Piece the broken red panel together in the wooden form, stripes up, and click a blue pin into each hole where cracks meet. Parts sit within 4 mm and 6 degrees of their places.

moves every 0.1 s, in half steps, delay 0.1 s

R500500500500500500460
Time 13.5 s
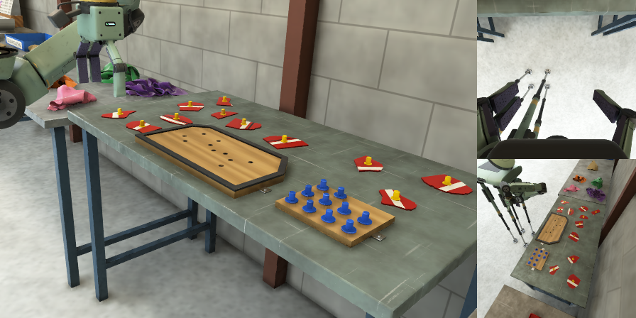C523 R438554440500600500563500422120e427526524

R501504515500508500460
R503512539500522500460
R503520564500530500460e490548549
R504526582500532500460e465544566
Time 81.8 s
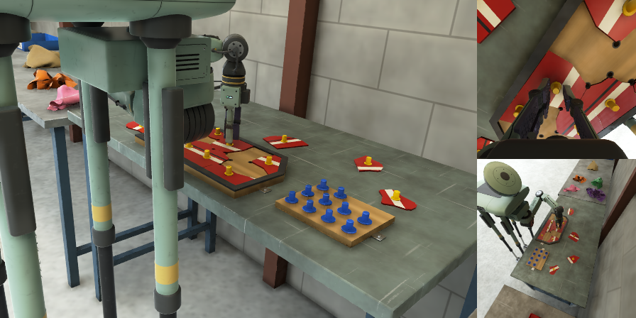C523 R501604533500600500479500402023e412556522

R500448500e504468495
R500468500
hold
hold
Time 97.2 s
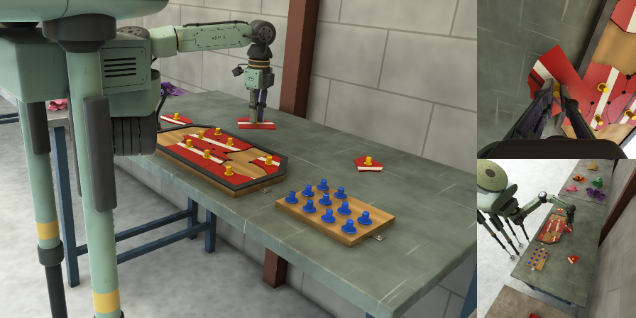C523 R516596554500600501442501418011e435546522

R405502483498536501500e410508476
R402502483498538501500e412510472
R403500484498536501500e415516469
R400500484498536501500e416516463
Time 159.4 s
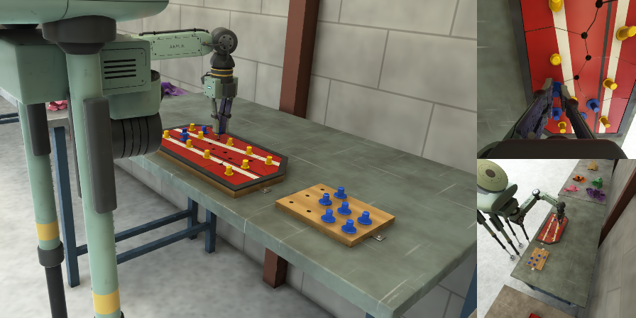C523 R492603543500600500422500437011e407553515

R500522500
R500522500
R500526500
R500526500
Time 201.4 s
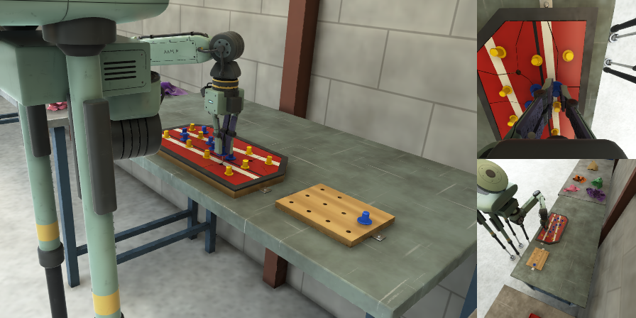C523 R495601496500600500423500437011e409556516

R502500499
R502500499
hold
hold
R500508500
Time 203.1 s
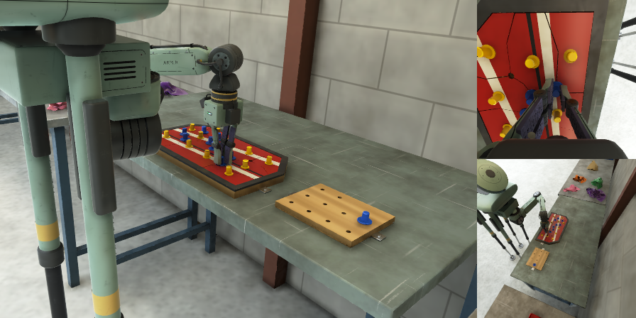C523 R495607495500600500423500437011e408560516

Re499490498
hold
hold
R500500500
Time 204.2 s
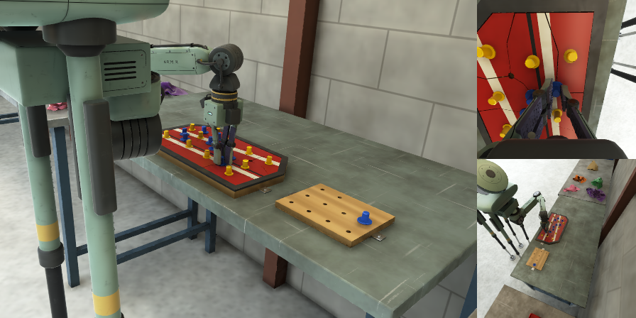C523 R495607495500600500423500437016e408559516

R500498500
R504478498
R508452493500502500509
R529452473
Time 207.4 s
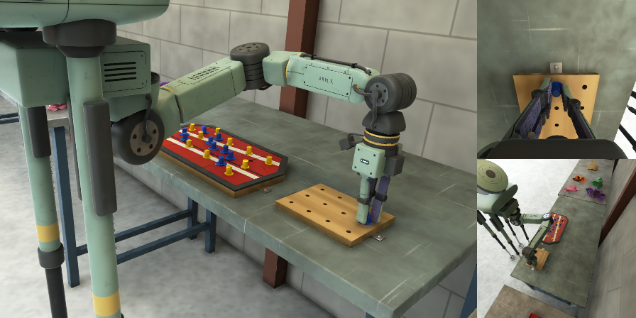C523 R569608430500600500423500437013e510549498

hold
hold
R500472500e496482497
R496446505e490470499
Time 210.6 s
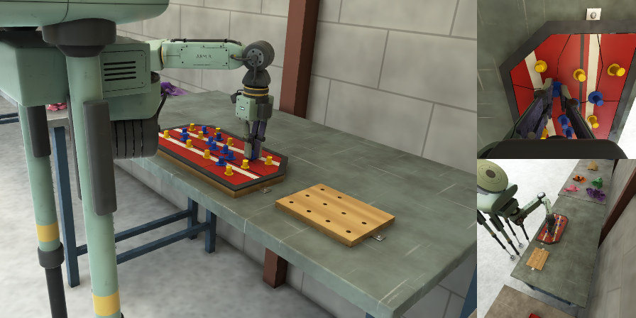C523 R514606504500600500422500437011e426553522

R500526500
R500528500
R500524500
R500522500
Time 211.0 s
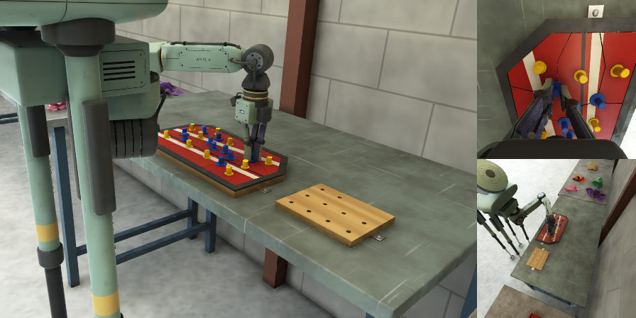C523 R514607504500600501422501437011e426555522

R500510500e497498499
R500498500e496490497
R500496500
hold
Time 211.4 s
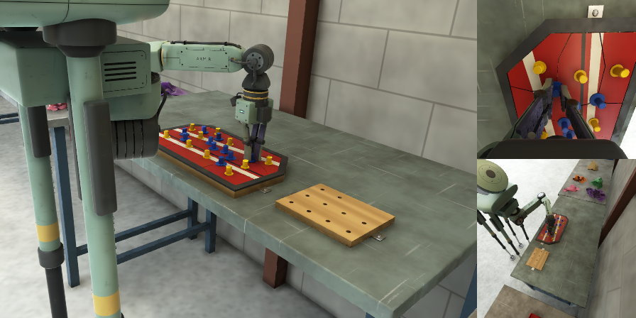C523 R514607504500600500422500437011e426554522

hold
R500500500
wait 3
R500500500500500500512
hold
hold
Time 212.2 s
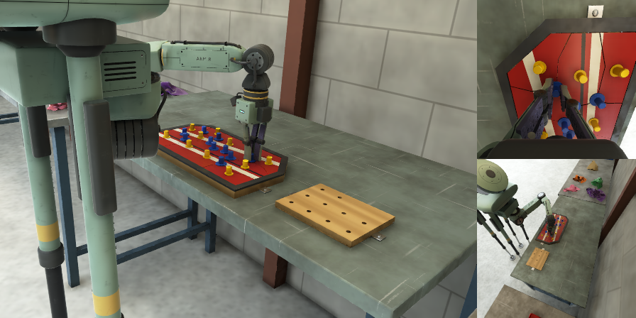C523 R514607504500600500422500437012e426554522

hold
R500488500
R500462500
R500434500500500500522
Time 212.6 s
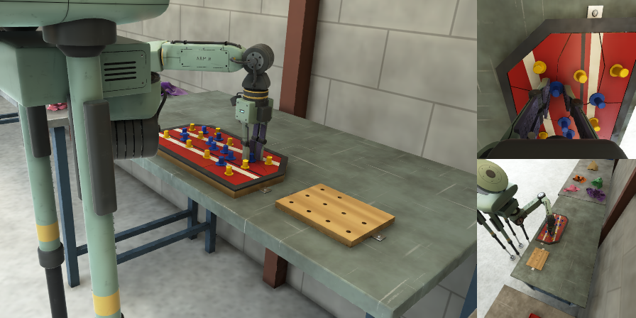C523 R514606504500600500422500437023e426554522

R496414497e503458489
R493406490498500501540e499450485
R485406485500498500540
R477418478
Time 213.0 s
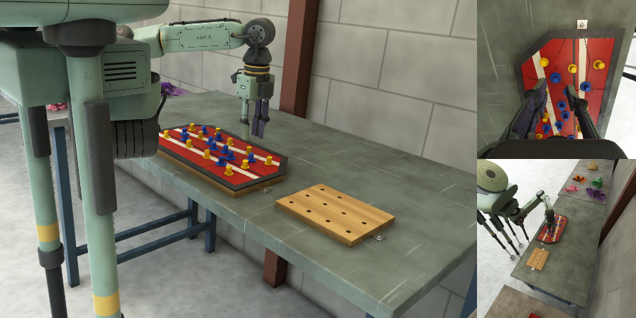C523 R514589503500600500422500437038e426545520

R472436474
R475456475e486478487
R488480486e493486492
Re501494497
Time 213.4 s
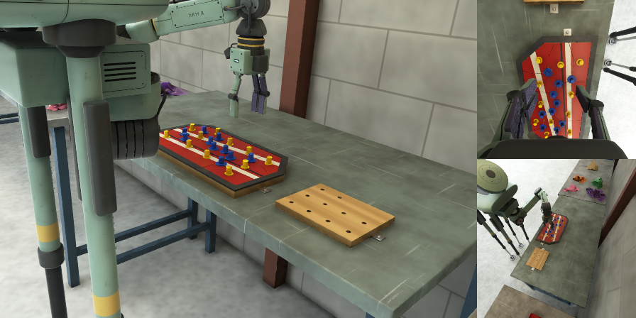C523 R509575498501600501423501437071e424539517

R500502500
hold
hold
hold
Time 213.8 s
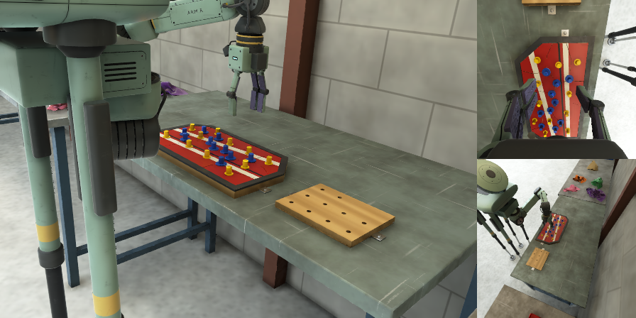C523 R508574497500600500423500437070e423539516

hold
hold
hold
hold
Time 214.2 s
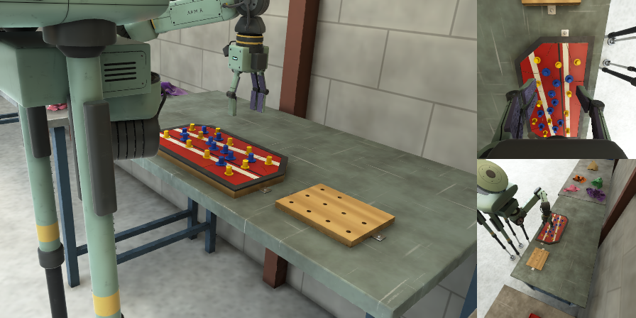C523 R508574497500600500423500437070e423539516

hold
hold
hold
hold
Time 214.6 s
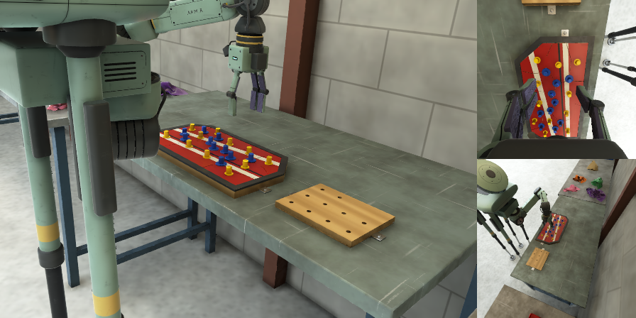C523 R508574497500600500423500437070e423539516

done
